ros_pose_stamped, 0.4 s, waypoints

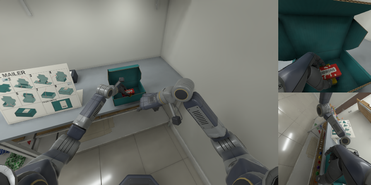R 437 -39 943, 34 1 -94, -2 100 0, 50, tips 15 3 124, 16 91 126, 6 44 74, -10 40 66, -21 39 59. L 669 95 850, 21 -58 -79, -94 -34 -1, 33, tips 15 -12 124, 14 -76 125, 6 -44 64, -10 -43 57, -22 -41 52. Base. Camera 115 0 1396, 71 0 -71, 1 -100 0
right_pose: {position: {x: 0.4368, y: -0.0389, z: 0.9427}, orientation: {x: -0.012, y: 0.985, z: 0.004, w: 0.173}}
right_gripper: {position: 0.0497}
right_thumb: {thumb_x: 0.0154, thumb_y: 0.0027, thumb_z: 0.1244}
right_index: {index_x: 0.0155, index_y: 0.0912, index_z: 0.1256}
right_middle: {middle_x: 0.0062, middle_y: 0.0435, middle_z: 0.0741}
right_ring: {ring_x: -0.0097, ring_y: 0.0401, ring_z: 0.0656}
right_little: {little_x: -0.0211, little_y: 0.0395, little_z: 0.0593}
left_pose: {position: {x: 0.6686, y: 0.0951, z: 0.8503}, orientation: {x: 0.773, y: -0.544, z: 0.268, w: 0.184}}
left_gripper: {position: 0.0333}
left_thumb: {thumb_x: 0.0152, thumb_y: -0.0116, thumb_z: 0.1244}
left_index: {index_x: 0.0145, index_y: -0.0756, index_z: 0.1254}
left_middle: {middle_x: 0.0064, middle_y: -0.0443, middle_z: 0.0639}
left_ring: {ring_x: -0.0101, ring_y: -0.0426, ring_z: 0.0569}
left_little: {little_x: -0.0215, little_y: -0.0414, little_z: 0.0519}
base: {forward: 0.0000, left: 0.0000, turn_left: 0.000}

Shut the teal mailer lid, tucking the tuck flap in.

right_pose: {position: {x: 0.4369, y: -0.0390, z: 0.9427}, orientation: {x: -0.012, y: 0.985, z: 0.004, w: 0.173}}
right_gripper: {position: 0.0500}
right_thumb: {thumb_x: 0.0154, thumb_y: 0.0029, thumb_z: 0.1243}
right_index: {index_x: 0.0155, index_y: 0.0911, index_z: 0.1256}
right_middle: {middle_x: 0.0063, middle_y: 0.0434, middle_z: 0.0733}
right_ring: {ring_x: -0.0098, ring_y: 0.0403, ring_z: 0.0651}
right_little: {little_x: -0.0208, little_y: 0.0395, little_z: 0.0593}
left_pose: {position: {x: 0.6687, y: 0.0952, z: 0.8502}, orientation: {x: 0.774, y: -0.544, z: 0.267, w: 0.184}}
left_gripper: {position: 0.0469}
left_thumb: {thumb_x: 0.0152, thumb_y: -0.0044, thumb_z: 0.1244}
left_index: {index_x: 0.0145, index_y: -0.0887, index_z: 0.1253}
left_middle: {middle_x: 0.0064, middle_y: -0.0437, middle_z: 0.0731}
left_ring: {ring_x: -0.0100, ring_y: -0.0410, ring_z: 0.0628}
left_little: {little_x: -0.0218, little_y: -0.0399, little_z: 0.0563}
base: {forward: -0.0001, left: 0.0001, turn_left: 0.000}
